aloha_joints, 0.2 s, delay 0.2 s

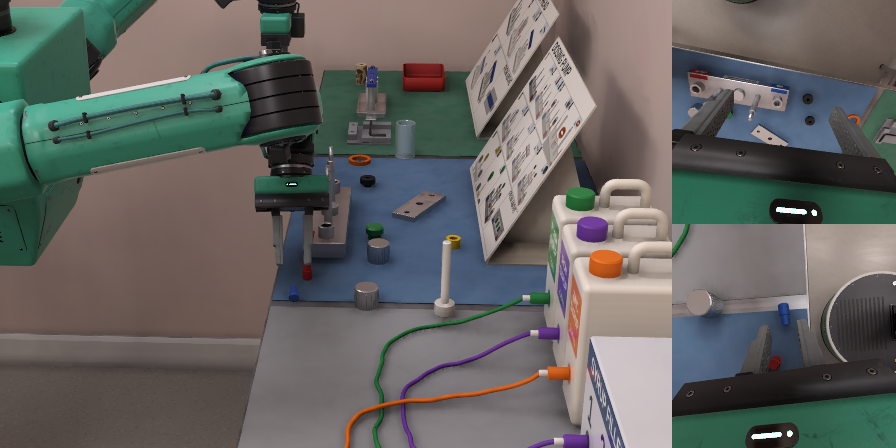R joints 101 -5 -111 95 -80 99 0, 464 37 53, 5 -53 -85, -100 -9 0, 30. L joints 133 74 -113 126 110 -98 51, 419 360 233, 0 0 -100, 0 100 0, 110. Torso joints 645. Base. Camera 590 -1461 760, -4 92 -40, 100 4 0
[2.319, 1.289, -1.976, 2.195, 1.915, -1.712, 0.889, 1.00, 1.763, -0.080, -1.943, 1.651, -1.400, 1.731, 0.004, 0.27, 0.645, 0.000, 0.000, 0.000]

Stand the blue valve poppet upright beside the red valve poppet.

[2.319, 1.289, -1.976, 2.195, 1.915, -1.712, 0.889, 1.00, 1.753, -0.105, -1.966, 1.634, -1.410, 1.747, 0.004, 0.27, 0.645, 0.000, 0.000, 0.000]
